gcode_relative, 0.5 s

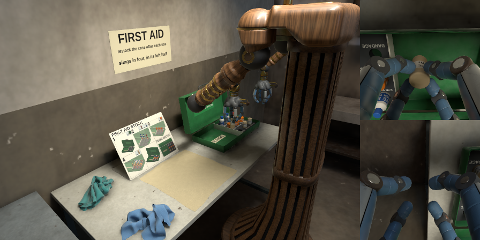R 332 -695 978, 0 0 -100, 79 61 0, 46, tips 0 -33 179, 33 0 179, 0 33 179, -32 0 179. L 380 -236 968, 0 1 -100, -61 79 1, 26, tips 0 22 178, 24 0 178, 0 -24 178, -24 0 178. Base. Camera -291 1266 1678, 56 -73 -40, -81 -59 -5

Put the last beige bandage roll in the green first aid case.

T2 G91 G1 X-3.7 Y-106.6 Z-20.3 A0.0 B0.0 C0.0 S11.9
